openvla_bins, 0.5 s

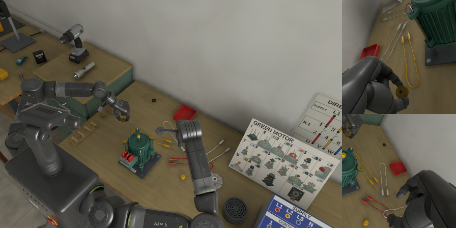R 36 107 1076, -6 66 75, -1 -75 66, 20, tips 15 22 124, 15 71 125, 7 44 74, -10 40 66, -21 39 60. L -265 30 1432, -5 66 75, -100 -9 1, 10, tips 15 -29 125, 15 -63 126, 7 -45 65, -10 -42 58, -22 -41 53. Base. Camera 1225, 5 -66 -75

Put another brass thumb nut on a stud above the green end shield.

128 128 128 128 128 128 54 128 128 128 128 128 128 128 128 128 128 128 128 128 128 128 171 126 51 128 128 128 0 128 128 128 128 128 128 128 128 128 128 128 128 128 128 128 128 128 128
